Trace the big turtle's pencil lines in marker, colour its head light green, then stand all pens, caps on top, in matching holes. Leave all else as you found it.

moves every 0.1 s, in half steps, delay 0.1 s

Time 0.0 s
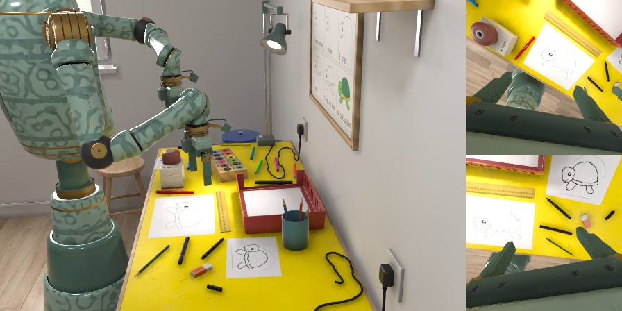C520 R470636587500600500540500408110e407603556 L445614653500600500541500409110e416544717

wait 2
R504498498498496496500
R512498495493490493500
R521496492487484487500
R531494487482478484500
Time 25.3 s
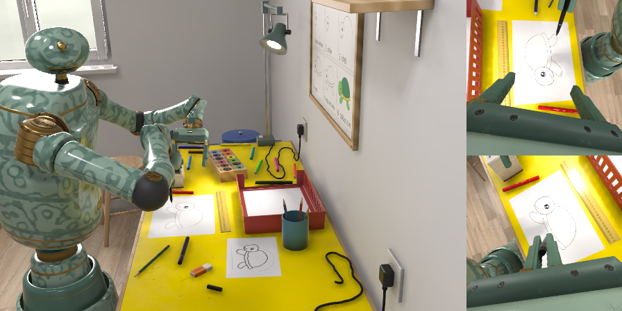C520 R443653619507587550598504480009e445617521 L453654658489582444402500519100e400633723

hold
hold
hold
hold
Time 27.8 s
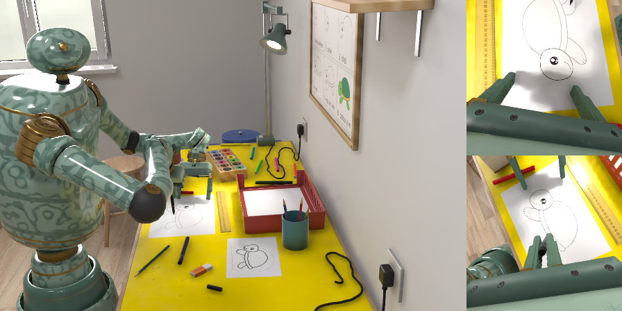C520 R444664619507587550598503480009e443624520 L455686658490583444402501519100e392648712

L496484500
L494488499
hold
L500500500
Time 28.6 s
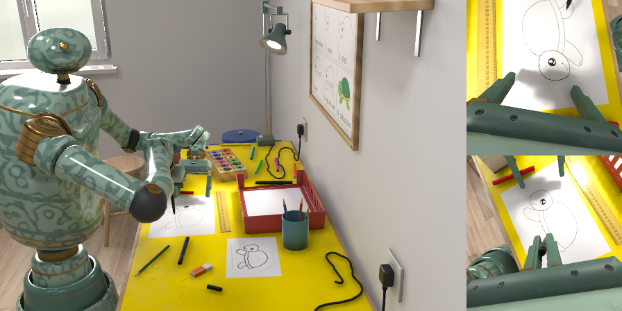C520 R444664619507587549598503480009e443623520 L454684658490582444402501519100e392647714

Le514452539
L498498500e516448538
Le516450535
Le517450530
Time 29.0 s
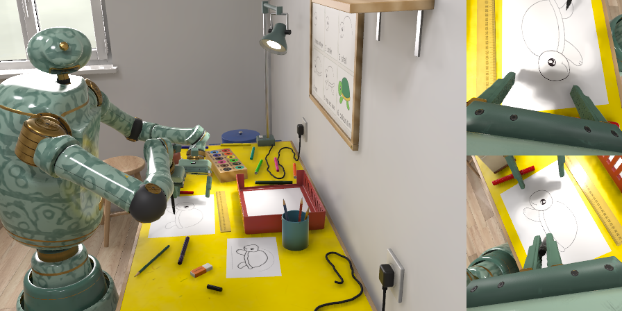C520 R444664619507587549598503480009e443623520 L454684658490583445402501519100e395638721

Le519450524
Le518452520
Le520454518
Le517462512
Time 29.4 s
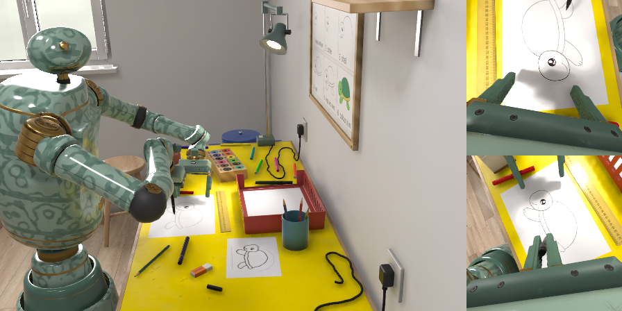C520 R444664619507587549598503480009e443623520 L454684658490583444402501519100e399627727

hold
hold
L498500500
hold
hold
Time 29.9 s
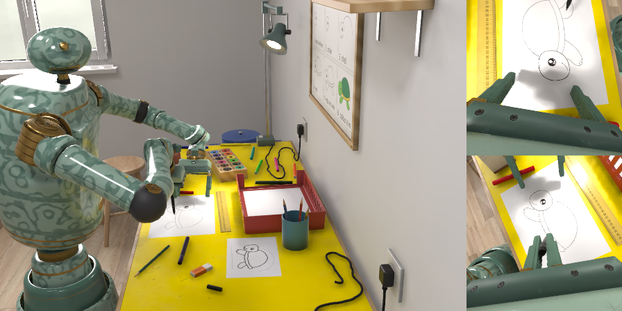C520 R444664619507587549598503480009e443623520 L454684658490582444402501519100e401622729

L498510498500500502500
L496522496
L496522496500502502500
L498516498
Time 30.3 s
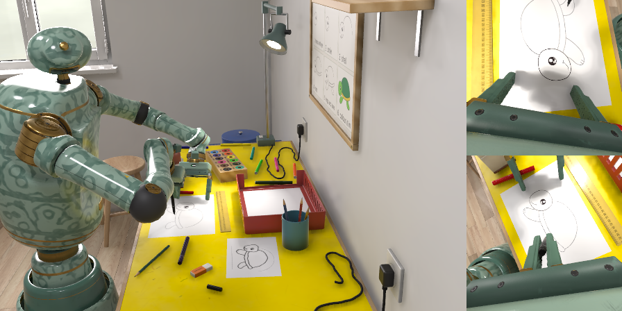C520 R444664619507587549598503480009e443623520 L454686658489582444402500519100e401624728

L500514500500500500500
hold
hold
R499514492
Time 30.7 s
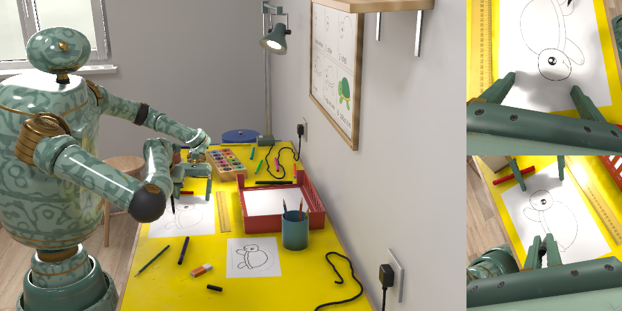C520 R444664619507587550598503480009e442623520 L454686658488582443402500520100e402624727

R499528486
R499524492
R502514502
R503510508
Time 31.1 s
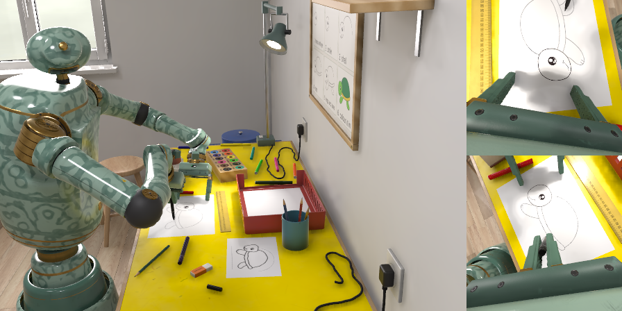C520 R443668617507587550598503480009e440626518 L454686658488582443402500520100e402624727

R503508508
R502504504
hold
hold
R496502498
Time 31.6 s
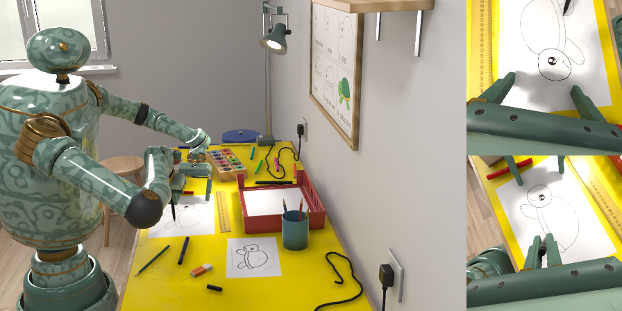C520 R444669618507587550598503480009e440627519 L454686658488582443402500520100e402624727

R490502497
R486502498
R486502498
R487502495
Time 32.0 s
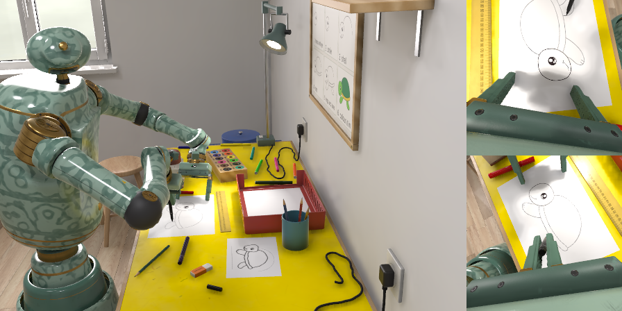C520 R441669618508586550598503480009e440627519 L454686658488582443402500520100e402624727

R489502493
R491502493
R491502491
R491502491
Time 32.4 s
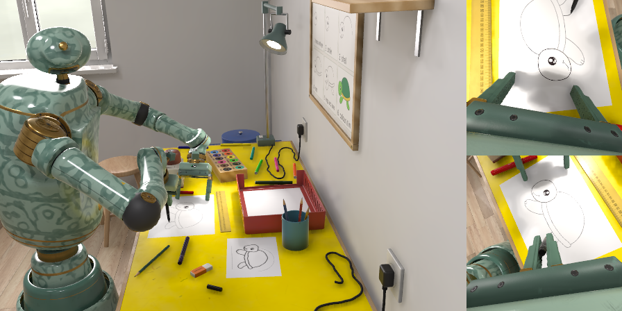C520 R439669616508586550598503480009e439628517 L454686658488582443402500520100e402624727

R493502491
R495502488
R497502486
R497502486
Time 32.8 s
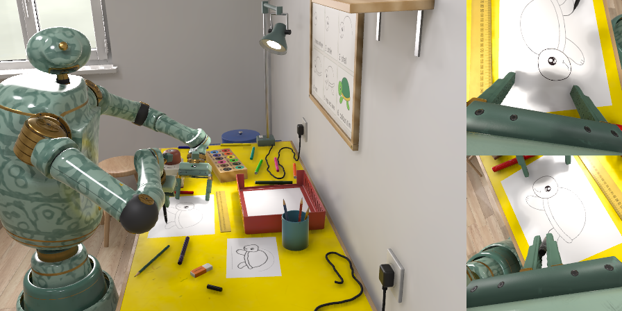C520 R437669614507586550598503480009e438628515 L454686658488582443402500520100e402624727

R499502486
R498502484
R500502482
R502502484
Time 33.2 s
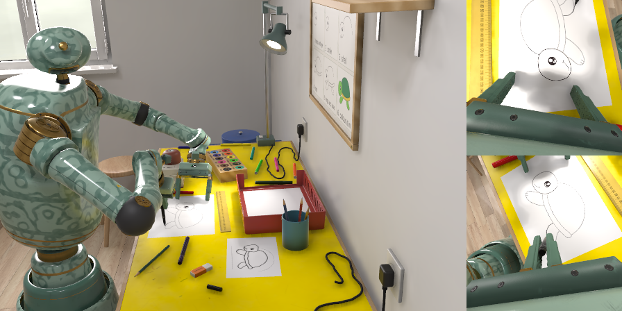C520 R437669611507586550598503480009e437627512 L454686658488582443402500520100e402624727

R502502484
R504502485
R507502487
R507502491
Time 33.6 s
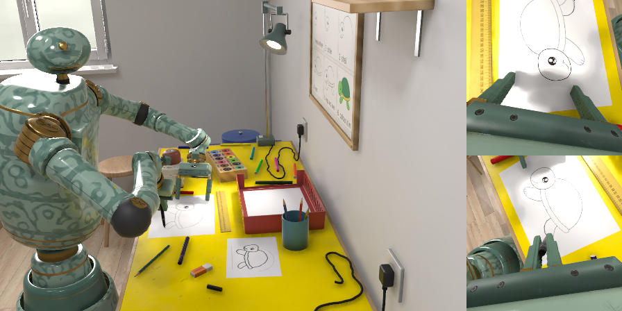C520 R437669607507586550598503480009e435627508 L454686658488582443402500520100e402624727

R507502493
R508502495
R510502497
R510502497
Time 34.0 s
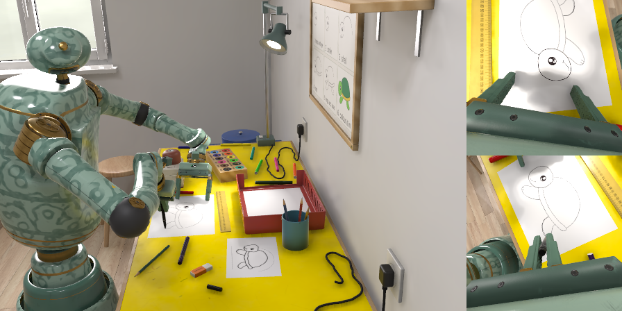C520 R438669606507586550598504480009e435626507 L454686658488582443402500520100e402624727

R510502499
R508502501
R508502503
R509502507
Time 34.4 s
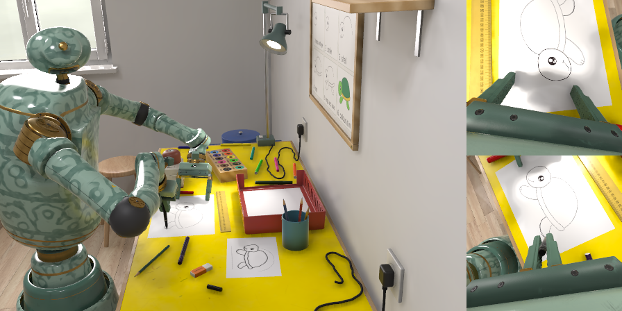C520 R439669606507587550598504480009e435625506 L454686658488582443402500520100e402624727

R511502509
R509502509
R509502511
R510502515
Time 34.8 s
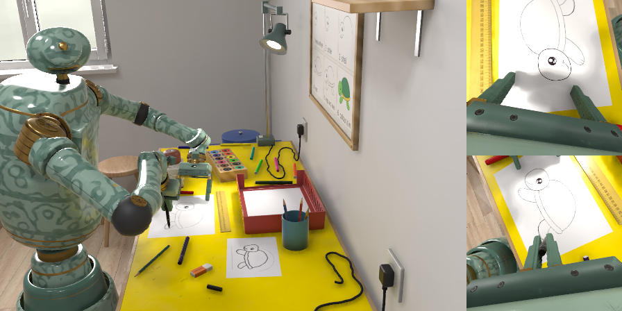C520 R441669607507587549598503480009e436625508 L454686658488582444402500520100e402624727

R512502517
R512502515
R511502513
R511502511
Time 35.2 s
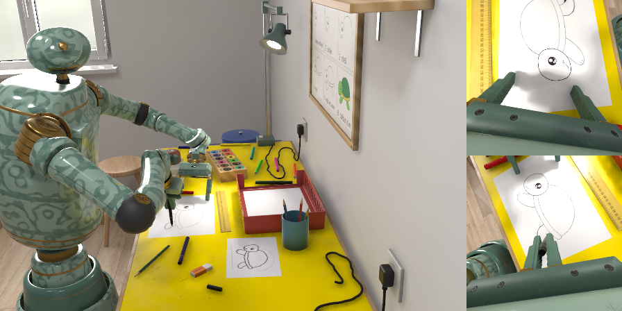C520 R443669610507587549598503480009e437625511 L454686658488582444402500520100e402624727

R511502509
R511502507
R511502505
R508496503
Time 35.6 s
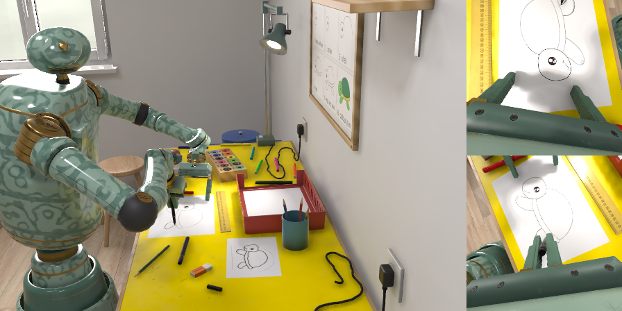C520 R445669612507587549598503480009e438625512 L454686658488582444402500520100e402624727

R506490499
R511490491
R520496482
R526502477
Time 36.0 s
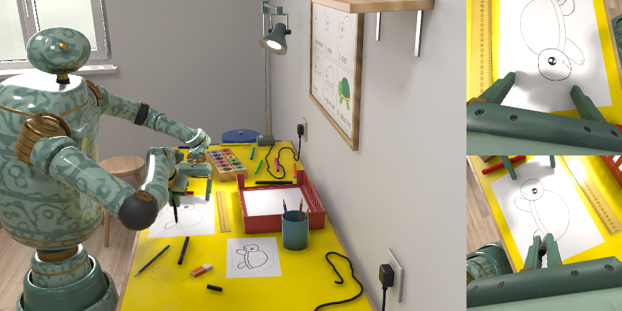C520 R447668610507587550598503480009e439624512 L454686658488582443402500520100e402624727

R524504477
R514508484
R506510495
R506508501
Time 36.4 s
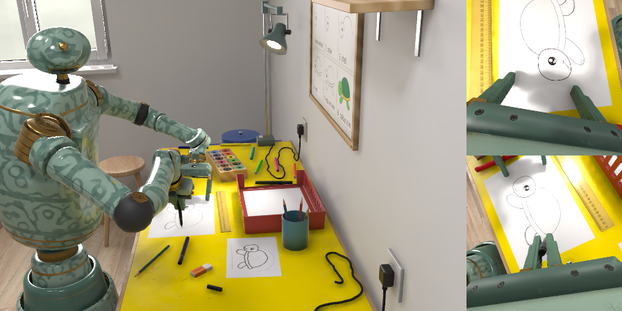C520 R451669606507587550598503480009e437623508 L454686658488582443402500520100e402624727

R512504503
R519502504
R521502506
R519502508
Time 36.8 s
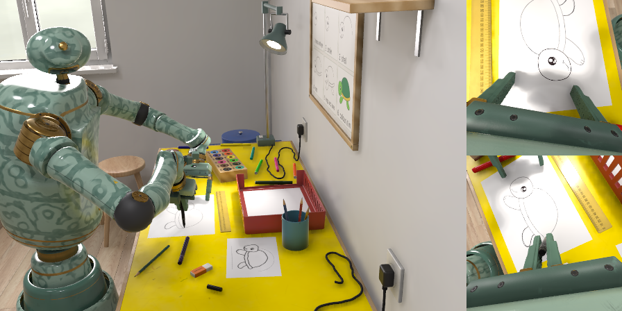C520 R454669607507587550598504480009e437623508 L454686658488582444402500520100e402624727

R519502508
R519502510
R519502512
R519502512
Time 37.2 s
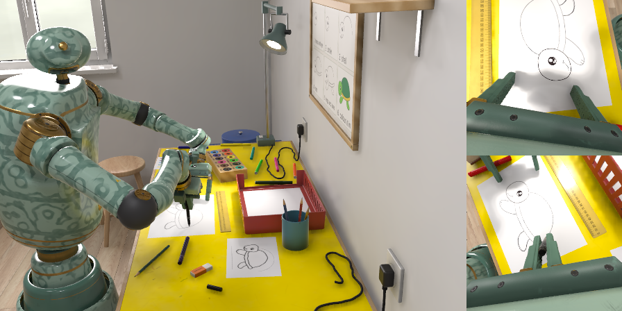C520 R457669609507587549598503480009e439623510 L454686658488582444402500520100e402624727

R520502514
R518502516
R516502516
R514502517
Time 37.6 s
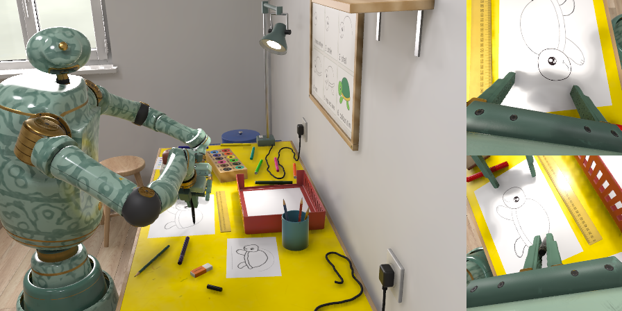C520 R461669612507587549598503480009e440623514 L454686658488582444402500520100e402624727

R514502519
R514502519
R512502519
R512502521
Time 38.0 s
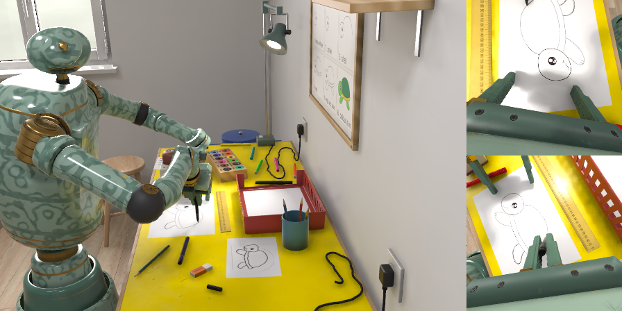C520 R464669615507587549598503480009e442623518 L454686658488582444402500520100e402624727

R510502521
R508502521
R506502521
R507502523
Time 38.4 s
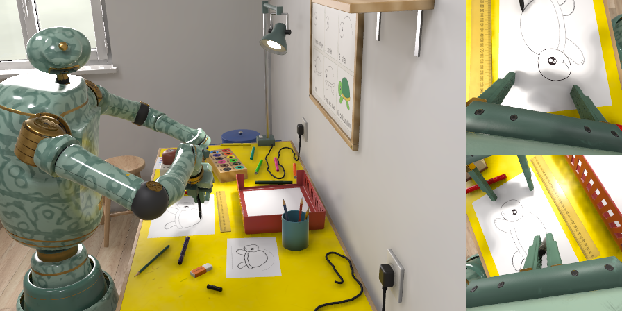C520 R466669620507587549598503480009e444623522 L454686658488582444402500520100e402624727

R504502522
R502502522
R501502524
R501502526
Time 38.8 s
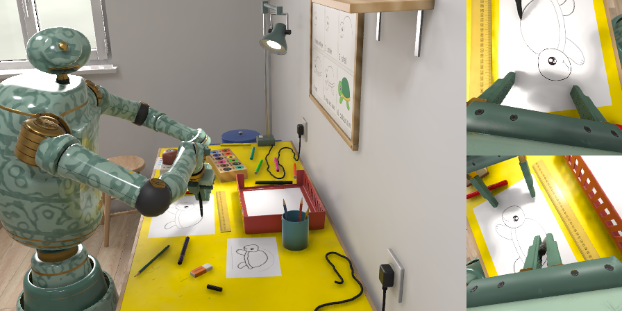C520 R466669625507587549598503480009e445623527 L454686658488582444402500520100e402624727

R499502526
R497502526
R496502523
R498502514
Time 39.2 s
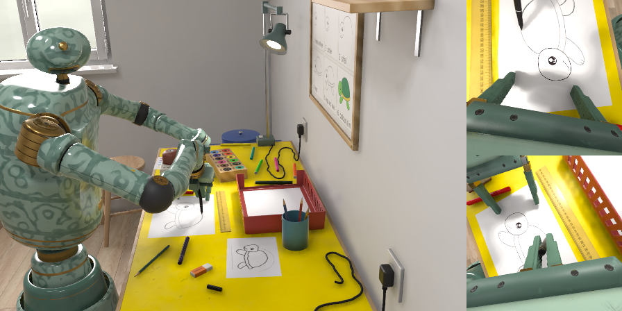C520 R465669630507587549598503480009e446623532 L454686658488582444402500520100e402624727

hold
hold
hold
R497502512
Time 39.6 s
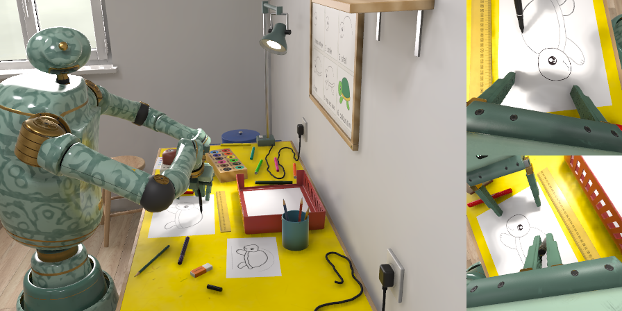C520 R465669631507587549598503480009e446623533 L454686658488582443402500520100e402624727

R494502523
R493502525
R492502521
R490502519
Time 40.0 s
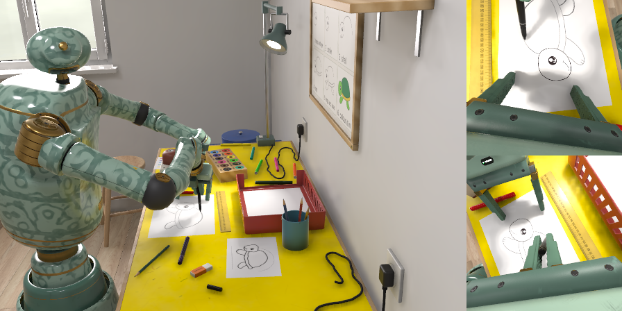C520 R464669635507587549598503480009e446623537 L454686658488582443402500520100e402624727

R490502517
R490502515
R488502515
R487502513
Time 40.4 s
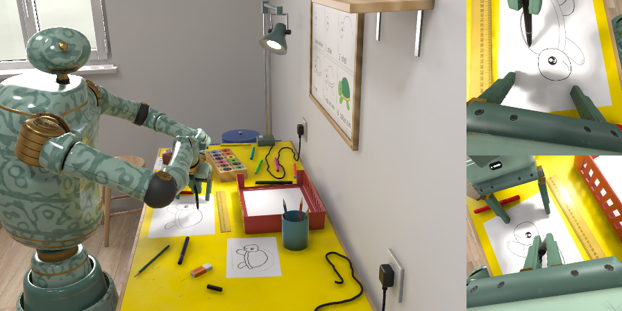C520 R461669639507587549598503480009e447624540 L454686658488582443402500520100e402624727

R489502511
R487502511
R487502509
R489502507
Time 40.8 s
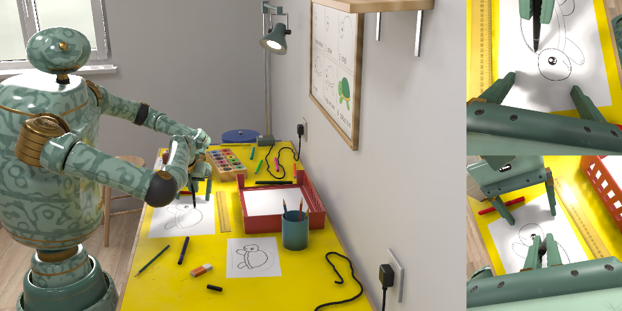C520 R458669641507587549598503480009e446624542 L454686658488582443402500520100e402624727

R492502503
R494502497
R495502492
R495502490
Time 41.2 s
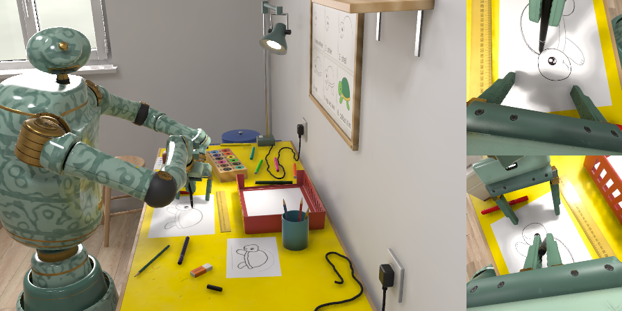C520 R456669641507586550598503480009e446625542 L454686658488582443402500520100e402624727

R495502490
R493502493
R491502495
R489502495
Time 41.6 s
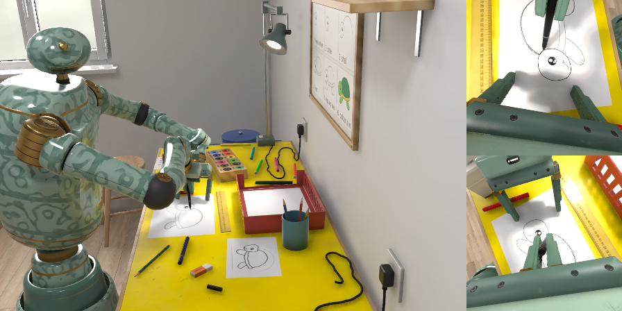C520 R455669640507586550598503480009e446625540 L454686658488582443402500520100e402624727

R487502495
R485502496
R486502498
R486502500
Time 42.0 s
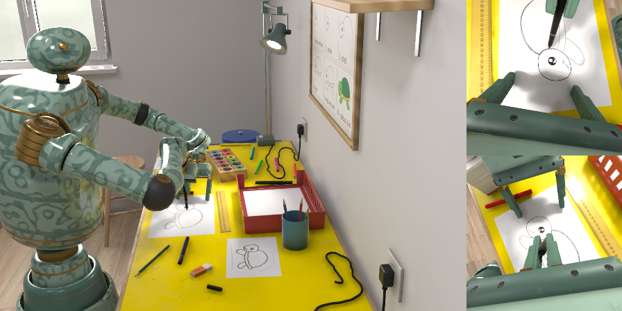C520 R452669638508586550598503480009e446625539 L454686658488582443402500520100e402624727

R486502501
R486502501
R484502504
R487502505
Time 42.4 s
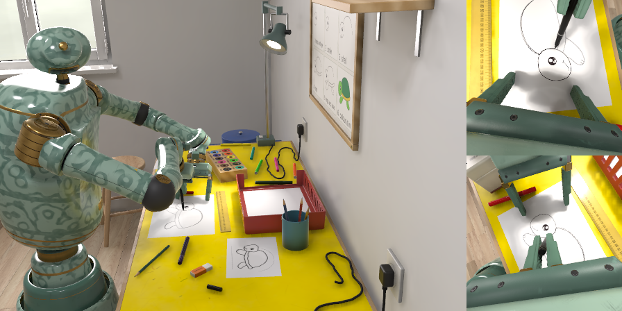C520 R449669638508587550598503480009e446626539 L454686658488582443402500520100e402624727

R487502507
R487502509
R487502509
R487502509
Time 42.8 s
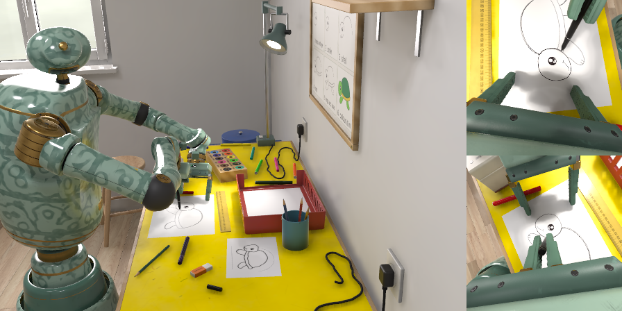C520 R446669640507587549598503480009e445626540 L454686658488582443402500520100e402624727

R489502511
R491502513
R491502513
R494502515
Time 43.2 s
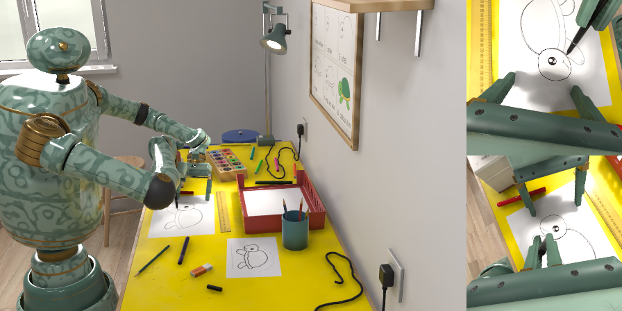C520 R443669642507587549598503480009e445626543 L454686658488582443402500520100e402624727

R494502517
R496502517
R498502514
R500502516
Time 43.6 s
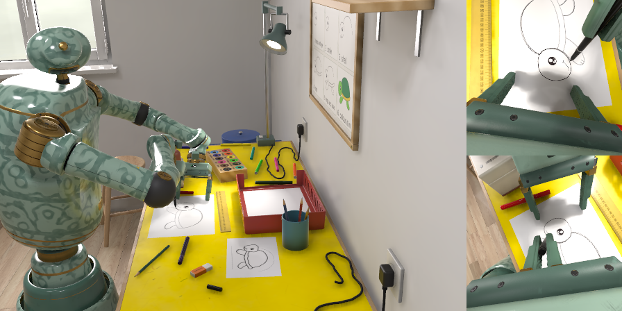C520 R442669645507587549598503480009e445627546 L454686658488582443402500520100e402624727

R500502518
R502502518
R502502516
R503502514
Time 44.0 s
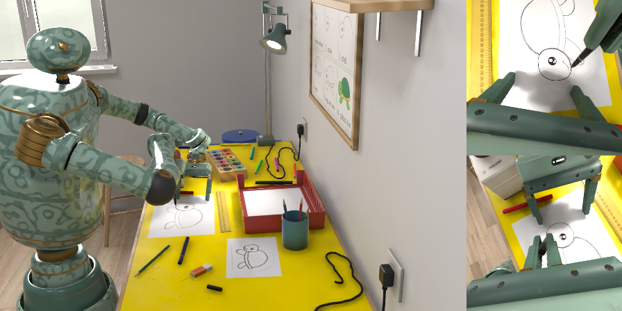C520 R441669649507587549598503480009e445626549 L454686658488582443402500520100e402624727

R505502512
hold
R502502504
hold
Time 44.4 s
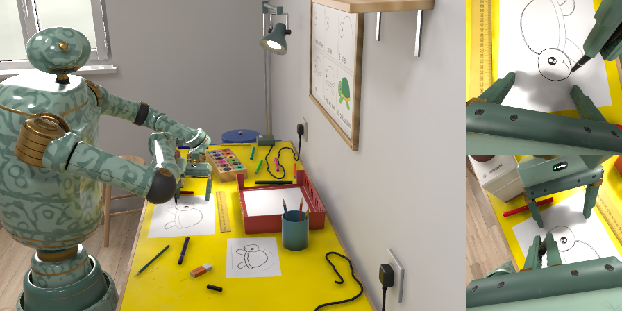C520 R442669651507587549598503480009e445626552 L454686658488582443402500520100e402624727

hold
R505502506
R507502509
R509502511
R509502509
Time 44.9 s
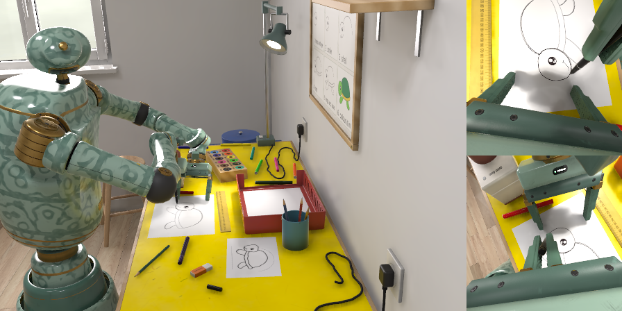C520 R443669652507587549598503480009e445626553 L454686658488582443402500520100e402624727

R511502509
R513502509
R513502507
R515502506
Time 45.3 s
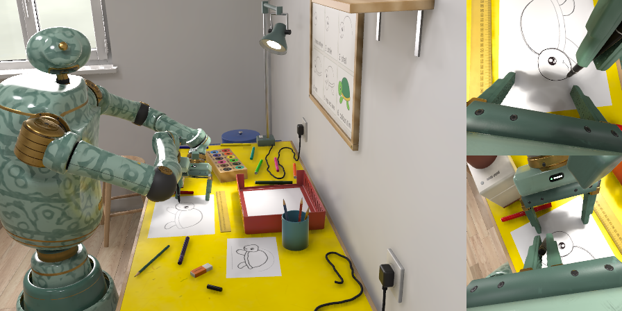C520 R445669653507587549598504480009e445626554 L454686658488582444402500520100e402624727

R519502506
R521502504
R520502502
R520502502
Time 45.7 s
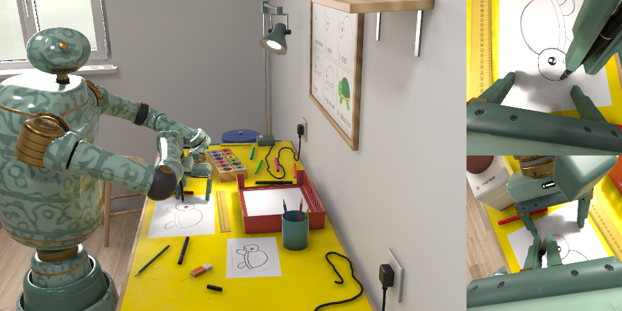C520 R448669654507587549598504480009e445626555 L454686658488582443402500520100e402624727

R518502500
R518502498
R518502496
R516502496
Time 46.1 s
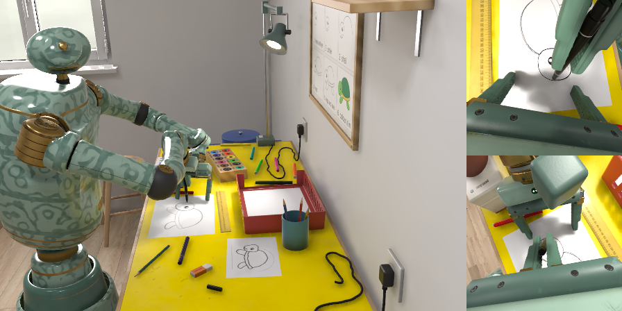C520 R451669654507587550598504480009e445625555 L454686658488582443402500520100e402624727

R515502494
R515502494
R513502493
R511502491
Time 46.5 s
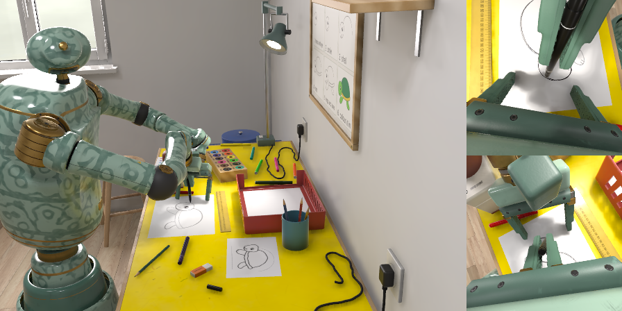C520 R455669653507586550598503480009e446625554 L454686658488582443402500520100e402624727

R509502491
R509502491
R509502489
R507502487
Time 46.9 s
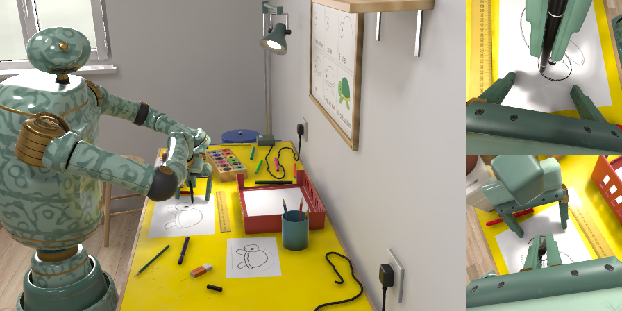C520 R456669651507586550598503480009e446625552 L454686658488582443402500520100e402624727

R505502487
R505502487
R504502485
R502502484
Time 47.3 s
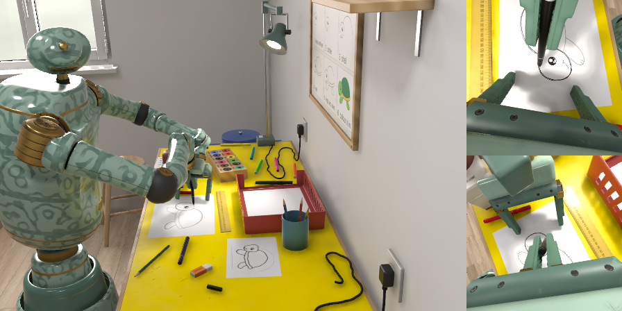C520 R457669648507586550598503480009e446625549 L454686658488582443402500520100e402624727

R502502482
R500502482
R499502486
R499502488
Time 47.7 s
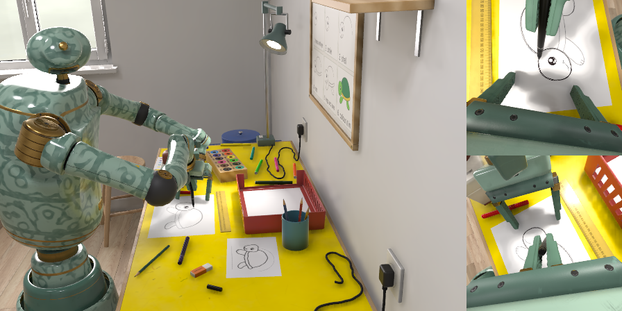C520 R457669644507586550598503480009e446625545 L454686658488582443402500520100e402624727

R499502488
R499500490
R499494494
R498488498
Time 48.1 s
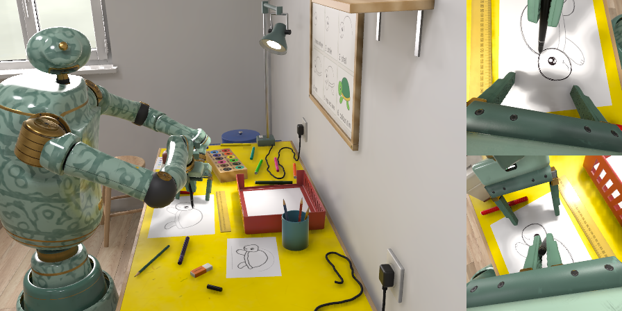C520 R457669641507587550598503480009e446625542 L454686658488582443402500520100e402624727

R483490496
R467498489
R461504488
R463506490
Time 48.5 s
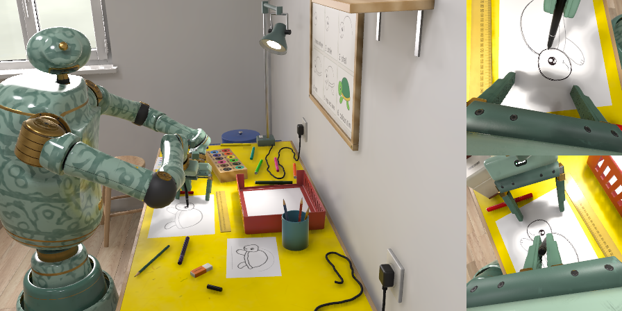C520 R452667640508586550598503480009e446624541 L454686658488582443402500520100e402624727

R477508492
R494510497
R499508494
R499502490
